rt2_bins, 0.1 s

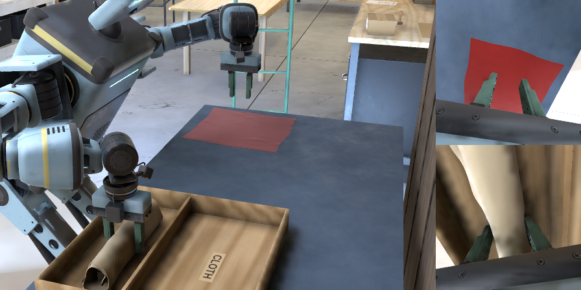R 379 -432 829, 1 0 -100, 100 4 1, 54. L 443 221 962, 1 0 -100, -100 0 -1, 39. Base. Camera 863 -1328 1497, -27 87 -40, 95 30 1

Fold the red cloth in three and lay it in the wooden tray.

0 128 128 128 128 128 128 131 128 128 128 128 128 128 165 128 128 128
